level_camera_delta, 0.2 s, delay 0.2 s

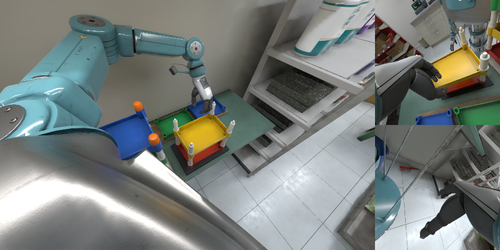R 232 859 -140, 6 100 1, 27 -2 96, 96, tips 15 -12 123, 21 106 124, 4 106 125. L 47 399 395, -17 99 2, -70 -14 70, 30, tips 15 -25 124, 21 -69 125, 4 -69 126. Base. Head 38 53. Camera 1459, 0 80 60, 100 0 0

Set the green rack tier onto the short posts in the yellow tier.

R500500500t500500500i500500500 L451570552507518502501t500500500i500500500m500500500 B500500500
